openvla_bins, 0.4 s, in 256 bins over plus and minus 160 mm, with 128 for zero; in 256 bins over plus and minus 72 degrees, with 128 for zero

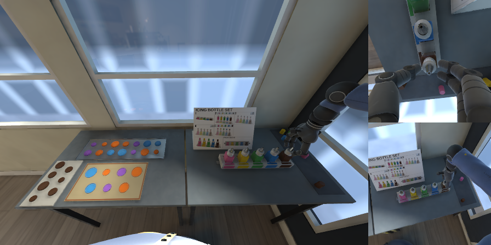R 630 153 715, 1 75 66, 20 -65 74, 38, tips 0 -31 177, 15 29 178, -15 30 178. Base. Camera 1527, -1 -75 -66

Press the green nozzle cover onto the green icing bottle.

144 87 116 128 128 128 25 128 135 126 128 124 126 128 123 127 128 128 128
